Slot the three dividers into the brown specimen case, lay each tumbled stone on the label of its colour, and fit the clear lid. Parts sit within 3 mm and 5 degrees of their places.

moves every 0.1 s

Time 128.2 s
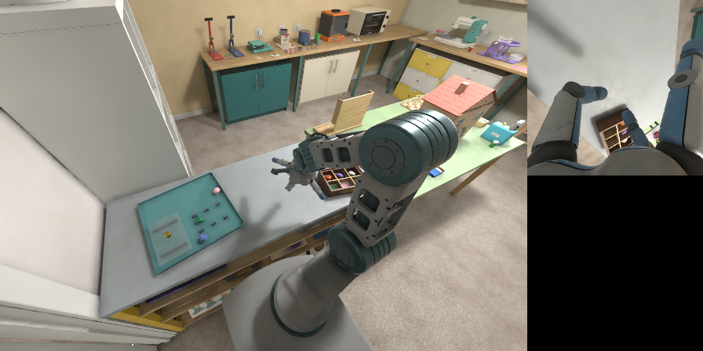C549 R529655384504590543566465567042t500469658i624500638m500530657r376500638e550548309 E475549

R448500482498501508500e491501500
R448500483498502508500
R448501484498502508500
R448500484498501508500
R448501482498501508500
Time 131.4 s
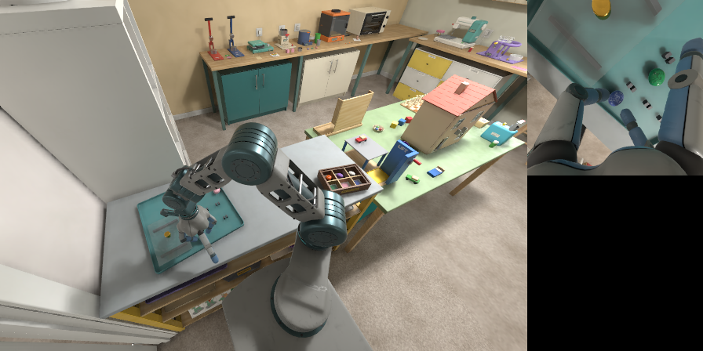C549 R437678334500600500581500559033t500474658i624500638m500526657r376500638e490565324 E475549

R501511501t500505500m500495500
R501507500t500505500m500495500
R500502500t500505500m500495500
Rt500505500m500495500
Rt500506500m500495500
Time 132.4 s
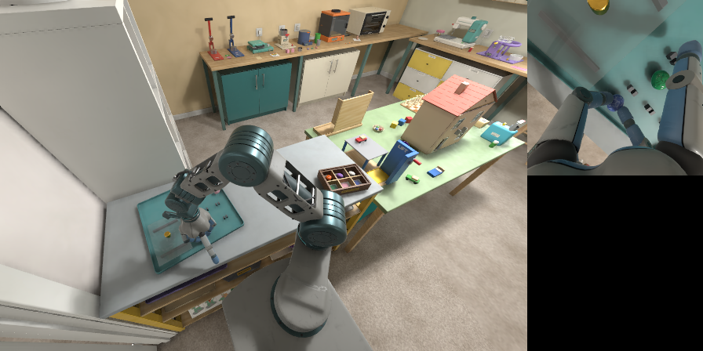C549 R437681334500600500581500559018t500482657i620500642m500519657r381500643e488567324 E475549

R500493500i495500504r506500504
R500486500i495500504r506500504
R501478500i495500503r506500504
R504466503501501500500
R510458508503502501500r505500503
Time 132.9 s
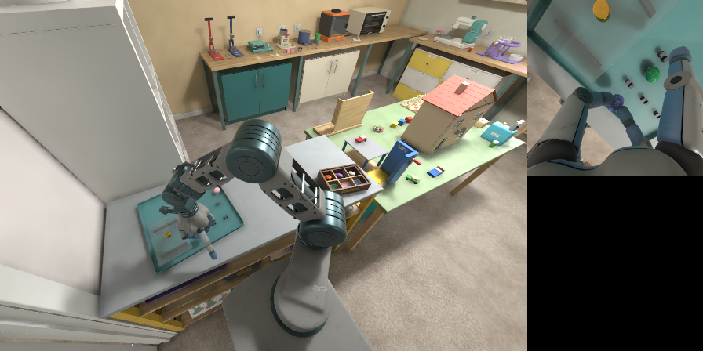C549 R438672335499600500581500559018t500482658i612500648m500519658r390500649e494562323 E475549

R522464517506504503500i495500503
R534476526509507504500
R540485531511508505500
R542491532511509506500
R542493533511509507500
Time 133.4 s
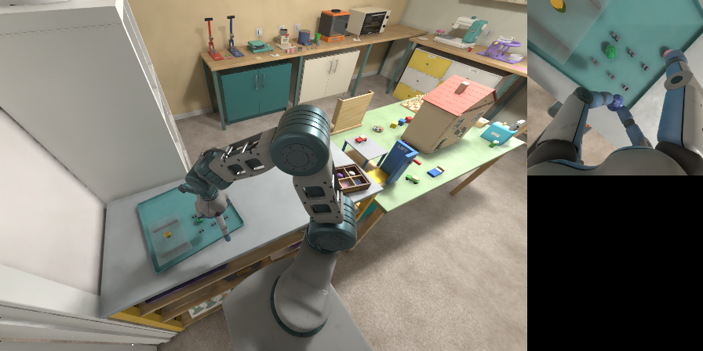C549 R455659349491598517588499548017t500482658i608500650m500519658r393500651e515553319 E475549

R543494533511509507500
R544495531510509506500
R545495528508509505500
R547496525507509504500
R549497522505509502500
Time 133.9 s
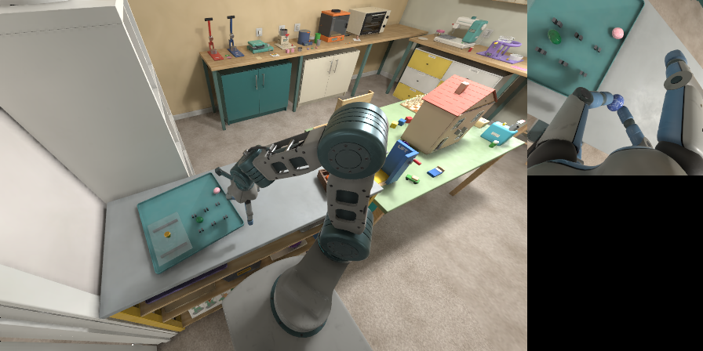C549 R479656365485592535594503533017t500482658i608500650m500519658r393500651e534549314 E475549

R551498517503510500500
R552499514501511499500
R552500512500510498500
R552500511500510497500
R552500510501511497500e515502486
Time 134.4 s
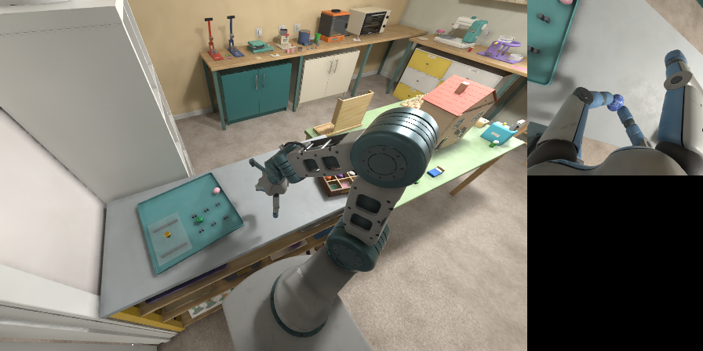C549 R507656373494592540599501515017t500482658i608500650m500519658r393500651e546547308 E475549

R553500510501511497500e513503486
R553499510501510497500
R552499511501510497500
R552501511501511498500
R553500510502511498500
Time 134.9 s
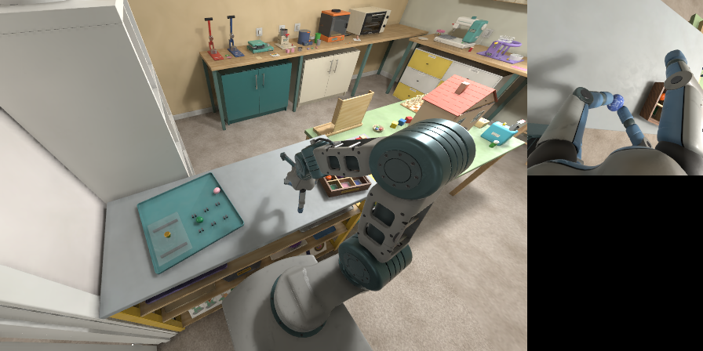C549 R536656379506591541600496495017t500482658i608500650m500519658r393500651e553548303 E475549

R553500511502510498500
R552500512501510498500
R552502513499510499500
R552503514497509501500
R551504516494508503500
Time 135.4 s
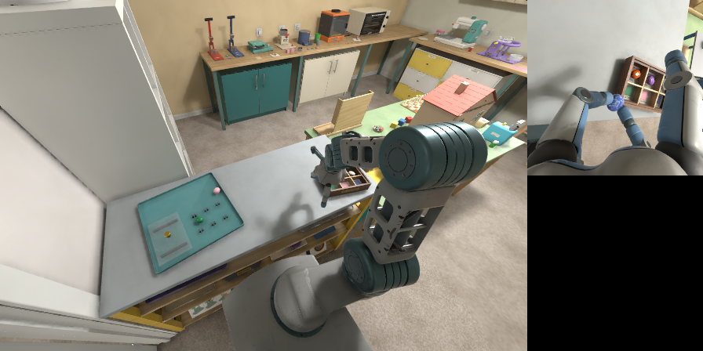C549 R564656385514591538597494477017t500482658i608500650m500519658r393500651e558549307 E475549

R551505518492508505500
R551506520490508506500
R551507521489507507500
R550508521488507507500
R550509521488507506500e529530542
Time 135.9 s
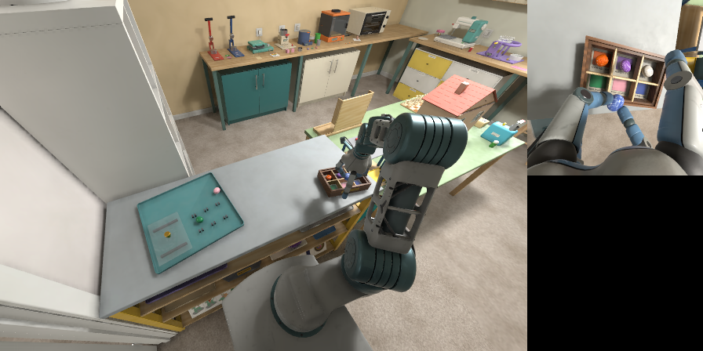C549 R592660395507598518593500464017t500482658i607500650m500519658r393500651e570558325 E475549

R548512521488507505500
R544514518489507504500
R529515513493505503500
R514514507497502501500
R506509503
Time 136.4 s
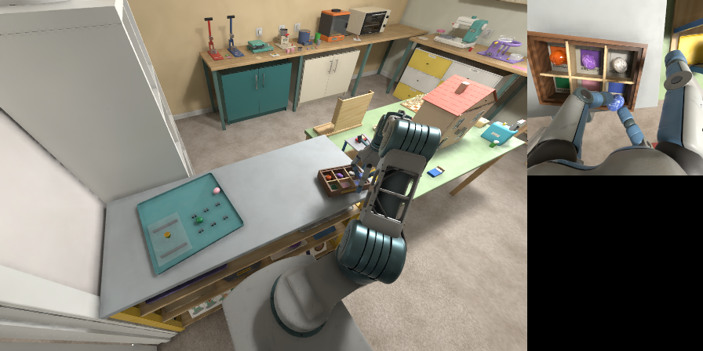C549 R610668402500600500590500456017t500482658i607500650m500519658r393500651e581574343 E475549

R502505502
R501502501
R500501500500501500500
hold
hold
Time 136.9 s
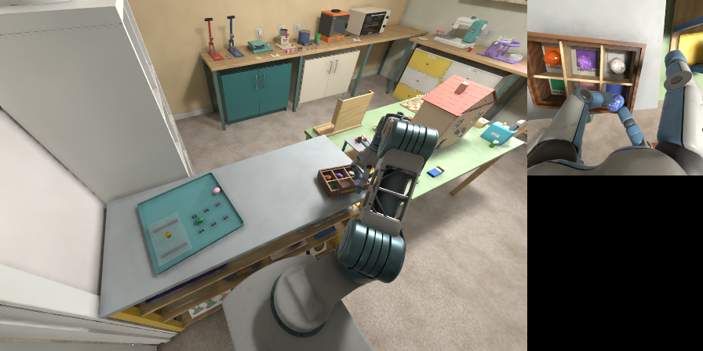C549 R611670403500600500589500455017t500482658i607500650m500519658r393500651e582575344 E475549

hold
hold
R500504500
R499509500
R499514500
R499516501500499500500
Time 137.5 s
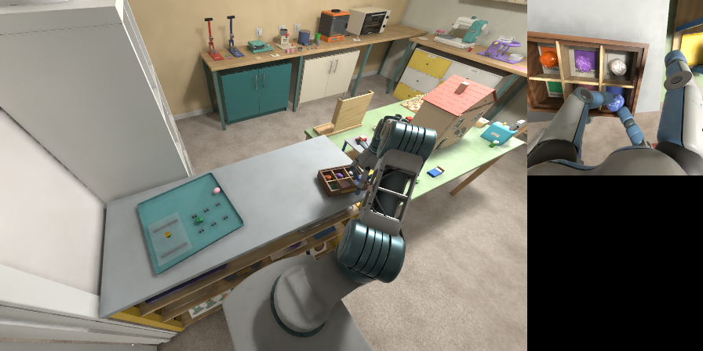C549 R610673403500600500589500455017t500482658i607500650m500519658r393500651e582576345 E475549

R500514501
R500512500
R500508499
R500505500
hold
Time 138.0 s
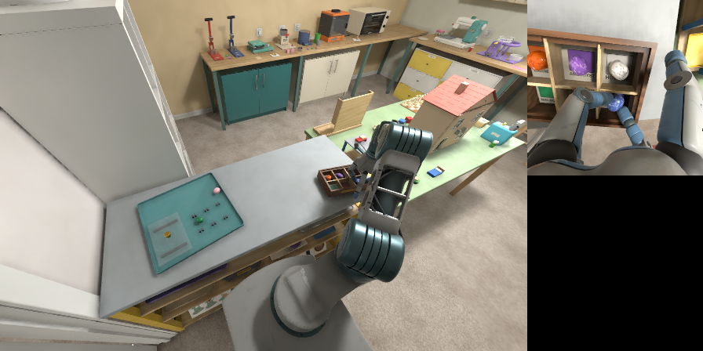C549 R611679403500600500590500456017t500482658i607500650m500519658r393500651e582579346 E475549

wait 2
Rt500502499m500496498
Rt500501500m500501500
Rt500498500m500502500
Rt500497500m500503500
Rm500503500
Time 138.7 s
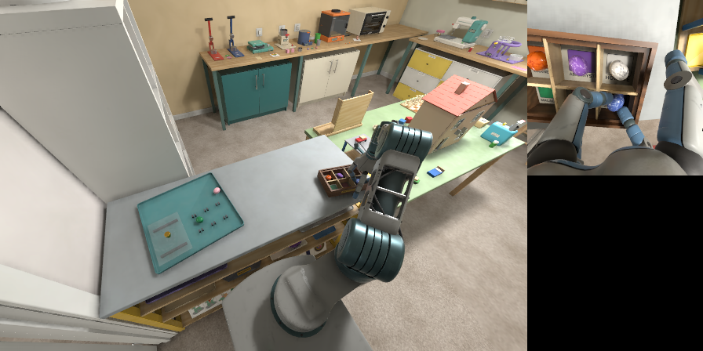C549 R611679403500600500590500456018t500482657i607500650m500519657r393500651e582579346 E475549

Rt500497500
Rm500504501
Rt500497501
R500500500t500497501m500505501
Rt500496502m500506502
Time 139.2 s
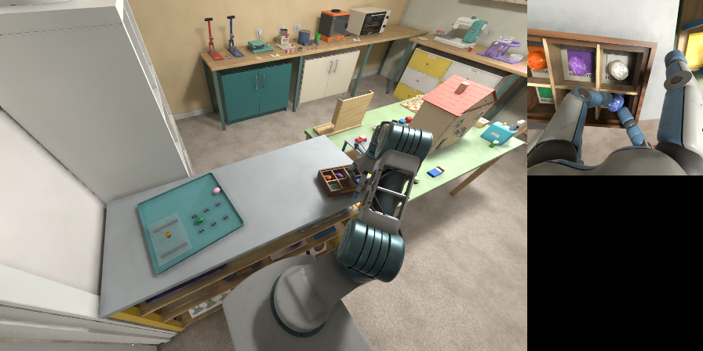C549 R611679403500600500590500456020t500481657i607500650m500519656r393500651e582579346 E475549

R500499500
Rm500507502
R500496500t500496501m500507502
R500492500t500496501m500507503
R500486500
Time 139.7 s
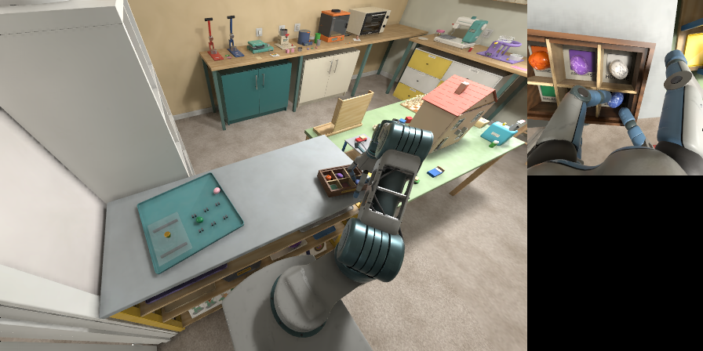C549 R611677403500600500590500456028t500477658i607500650m500524658r393500651e582578346 E475549

R500480500t500501500
R500482500i503500498m500498499r497500498
R500491500t500502499i510500494m500496498r490500494
Ri512500492m500495498r489500492
Ri512500491m500497499r489500492
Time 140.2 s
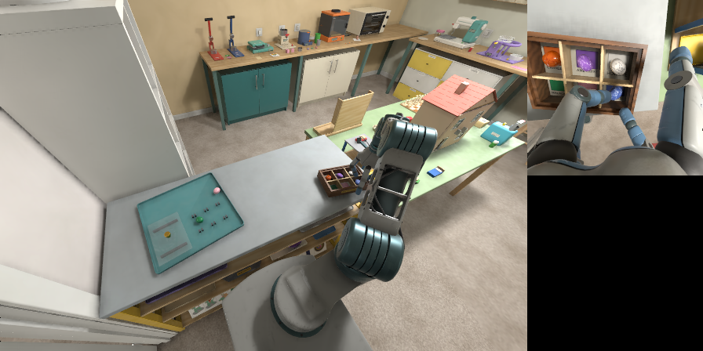C549 R611671403500600500590500456026t500478658i615500646m500523658r385500646e581575344 E475549

Ri508500493r492500493
R497494499t500491500m500508500r494500495
R492483498502498499500e495489489
R481477495505495498500r498500498e489479478
R466478489509490496500i501500499e481470467
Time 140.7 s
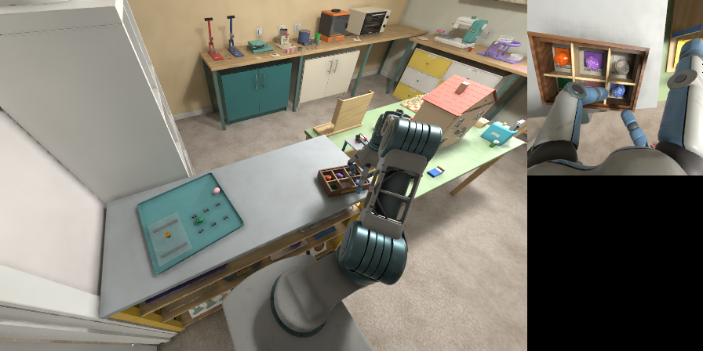C549 R607665402502600504591500459040t500470658i623500639m500529657r377500639e579570340 E475549

R454483486511487494500r499500499
R449487484512486493500m500501500
R448491484513486493500
R448493484512486492500
R448494483511486492500
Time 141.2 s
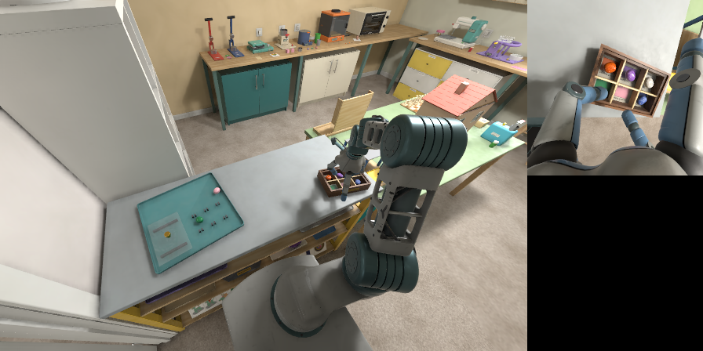C549 R580658395511595528598493483042t500469658i624500638m500530658r376500638e564554319 E475549

R448495484509485493500
R448496484506485494500
R448497485504485494500
R447498486502485495500
R448499486500485497500
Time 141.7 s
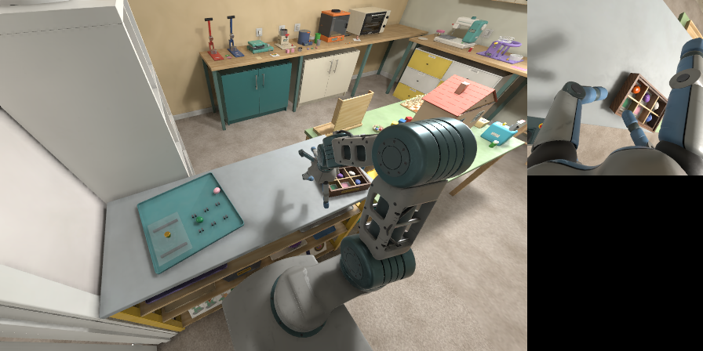C549 R552656387512589543598482509042t500469658i624500638m500531658r376500638e555549307 E475549

R448500487498485499500
R448500487497484499500
R448500487497484499500
R449500486498484500500
R449500486498484500500e490502501
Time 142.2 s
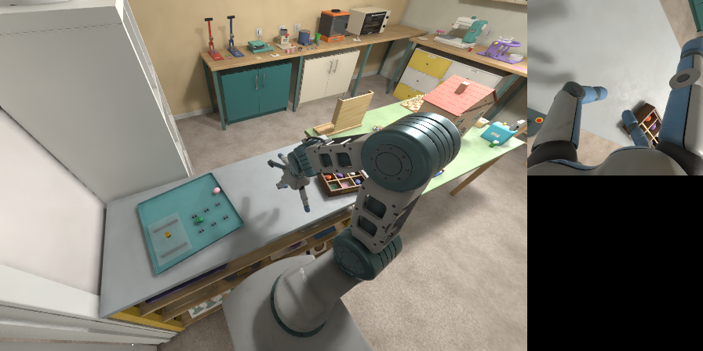C549 R524655380502591542591481538042t500469658i624500638m500531658r376500638e550548307 E475549

R448500486498483500500
R448500486499483500500
R448500488500483500500
R448501487500484499500
R449501486499484499500
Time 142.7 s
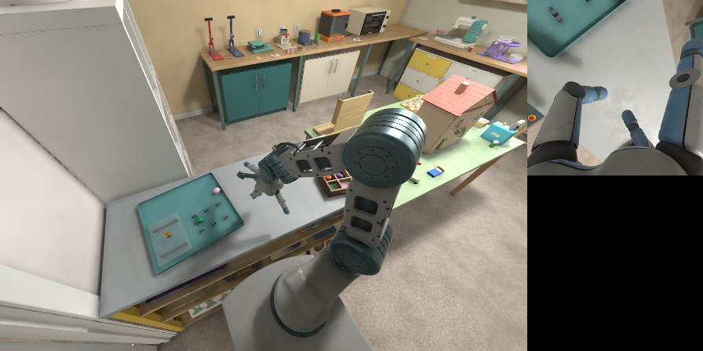C549 R496656372490591540574480564042t500469658i624500638m500531658r376500638e541549310 E475549

R448502486498485499500
R448504486497486498500
R448506486495486496500
R449508486494487494500
R449510486492488493500
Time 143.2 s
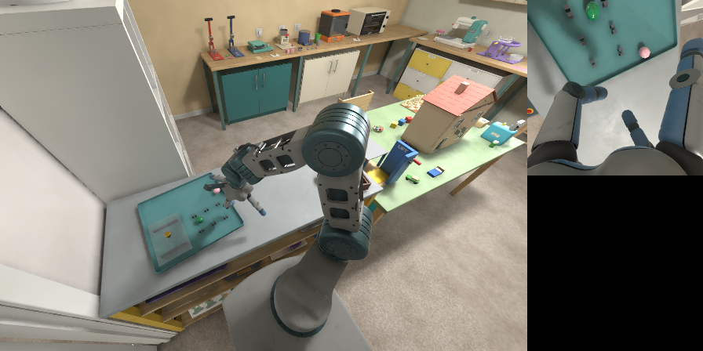C549 R468658364487595530554481582042t500469658i624500638m500531658r376500638e525551318 E475549

R449512486490488493500e455517518
R449513486489488493500
R450513486489488493500
R450514487490489494500
R453517487490489495500
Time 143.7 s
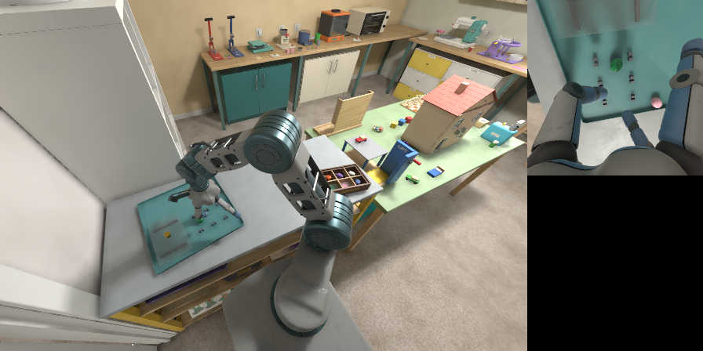C549 R441665356497600509532493594042t500469658i624500638m500531658r376500638e499561328 E475549

R465518490492491497500
R480517494495495498500
R491513497
R497509499499500501500
R499505500
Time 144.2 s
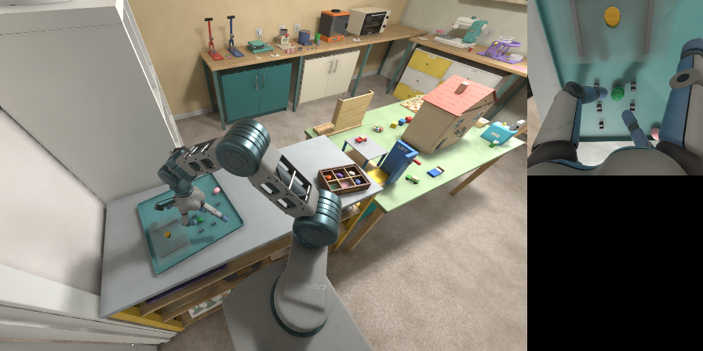C549 R430673353501600500524500597042t500469658i624500638m500531658r376500638e486568333 E475549

hold
R500500501500500500500
hold
R500500500
hold
hold
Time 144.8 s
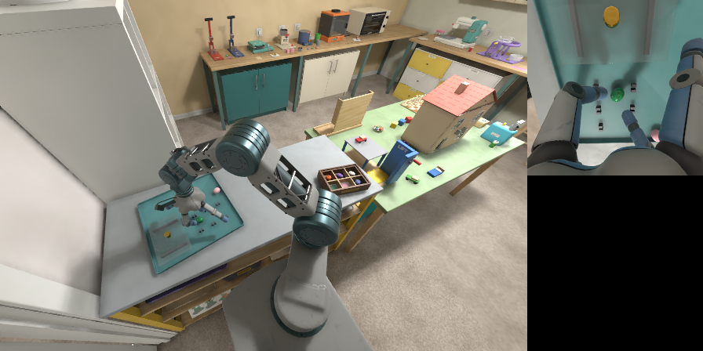C549 R430674353500600500524500597042t500469658i624500638m500531658r376500638e486568333 E475549

hold
R499506501500499500500t500505500m500495500
R499512502500498500500
R499516503t500505500m500495500
R499515502t500505500m500495500
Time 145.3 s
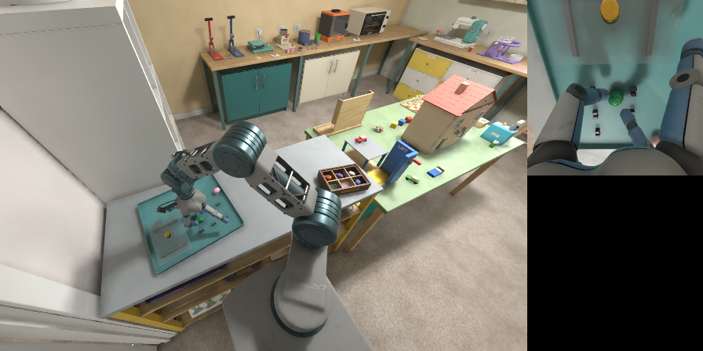C549 R429679354500600500522500598032t500475658i624500638m500526658r376500638e484570334 E475549

R499511501t500505500m500495500
R499506500t500505500m500495500
Rt500505500m500495500
R500501499500499500500t500505500m500495500
Rt500506500m500495500
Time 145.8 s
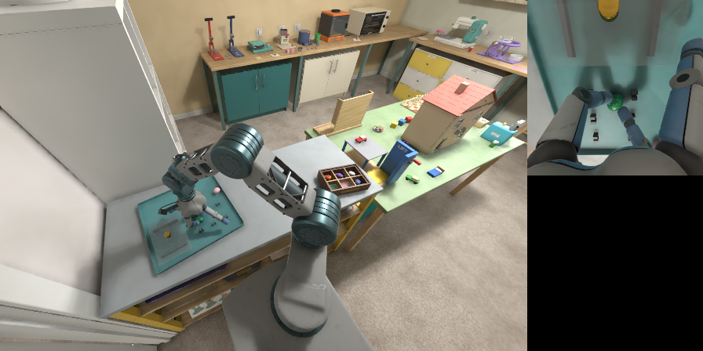C549 R429682354500600500521500598019t500482658i624500638m500520658r376500638e482572334 E475549

Rt500502499m500498499
Rt500504497i497500503m500493496r502500502
Ri494500506r505500504
R500499500t500505498i493500506m500491496r507500506
R500496500m500492497r506500505
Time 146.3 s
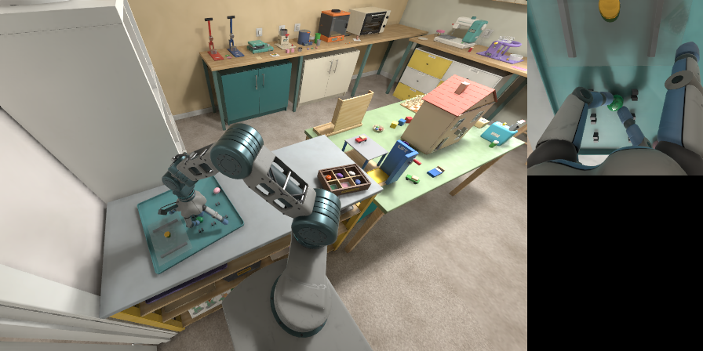C549 R429681354500600500521500598017t500482657i618500643m500519657r381500643e482572334 E475549

R500493500i496500503r507500505
R500486500i496500503r507500505
R501478501i495500503r506500504
R506465502502501501500i495500503r506500504
R513457503503501502500i495500503r505500503
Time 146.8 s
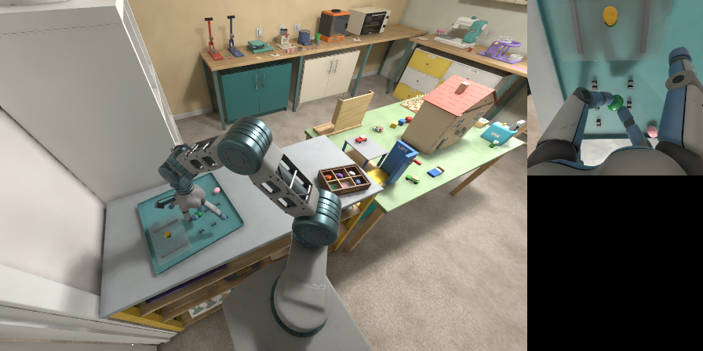C549 R431669354499600502522498598017t500483658i611500648m500519658r390500649e487567332 E475549

R528463506507502504500i495500503
R543475511511503506500e552479480
R551484513513504508500
R553489513513504508500
R552493513513503507500
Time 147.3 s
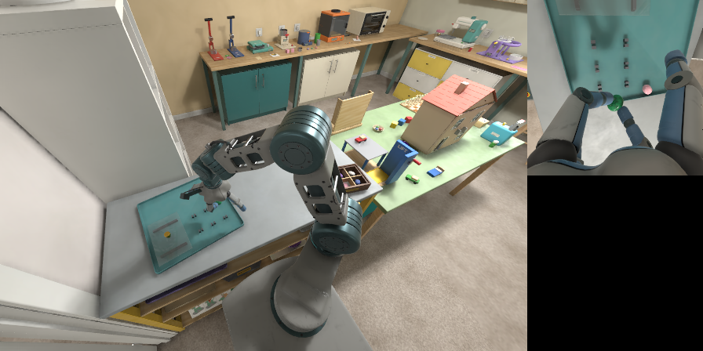C549 R454658361487596523529482594017t500483658i607500650m500519658r393500650e514555322 E475549

R553494513512504506500
R554495514509504504500
R553496514507504502500
R552498514505505499500
R552498514503505497500
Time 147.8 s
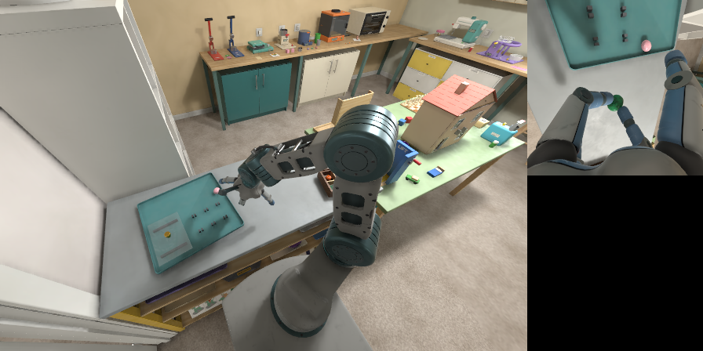C549 R483656369485591538537470588017t500483658i607500650m500519658r393500650e535549313 E475549

R552499515502505496500
R552500515501506495500
R552500515501506494500
R552500515501506495500
R553500515502505495500
